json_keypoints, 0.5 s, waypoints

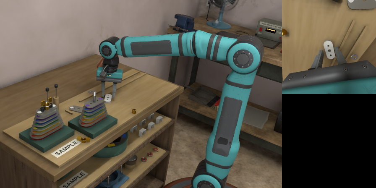R 567 154 44, 0 0 -100, 78 62 0, 37. Camera -362 1136 772, 53 -71 -47, -76 -64 10
{"arm": {"points": [567.3, 153.7, 164.0, 544.5, 135.8, 44.1, 589.2, 171.3, 43.9]}}

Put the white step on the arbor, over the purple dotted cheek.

{"arm": {"points": [566.9, 154.2, 146.9, 544.3, 136.3, 27.0, 588.9, 171.9, 26.8]}}
